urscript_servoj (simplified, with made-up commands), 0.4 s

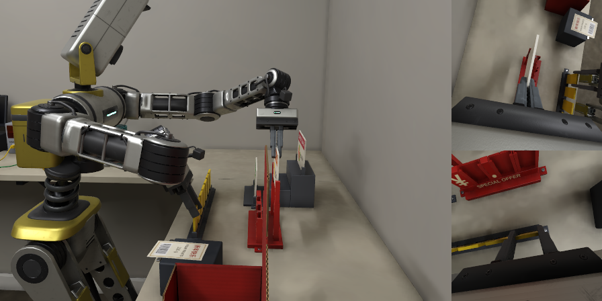R joints 82 26 -97 134 -128 96 108, 344 -56 929, 45 0 -89, 0 -100 0, 43. L joints 86 12 -62 59 -88 91 -44, 557 -3 1071, -1 -47 -88, -100 1 0, 3. Torso joints 419. Base. Camera 487 -1107 1331, -6 97 -22, 100 6 0
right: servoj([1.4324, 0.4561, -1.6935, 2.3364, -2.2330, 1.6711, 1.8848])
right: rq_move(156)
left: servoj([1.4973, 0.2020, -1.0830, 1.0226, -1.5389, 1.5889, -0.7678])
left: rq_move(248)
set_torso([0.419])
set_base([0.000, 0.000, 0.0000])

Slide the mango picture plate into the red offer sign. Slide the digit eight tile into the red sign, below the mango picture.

right: rq_move(179)
left: servoj([1.4664, 0.2108, -1.0935, 1.0381, -1.5493, 1.5624, -0.7750])
left: rq_move(255)
set_base([0.000, 0.000, 0.0002])
